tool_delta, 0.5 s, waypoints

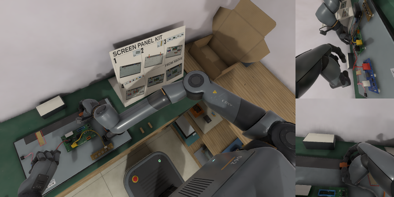R -185 718 237, -43 88 -21, -31 7 95, 3, tips 18 32 108, 25 59 108, 6 45 64, -14 43 56. L -270 635 33, -56 66 50, -51 19 -84, 12, tips 17 -26 108, 26 -67 109, 6 -43 75, -13 -40 67. Base. Camera 733, 16 89 43, 98 -18 0

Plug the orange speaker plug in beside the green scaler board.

R505500490500500500497t500506498i500496498m500500500r500500500 L500500500500500500501t500500500i500500501m500500500r500500500 B500500500
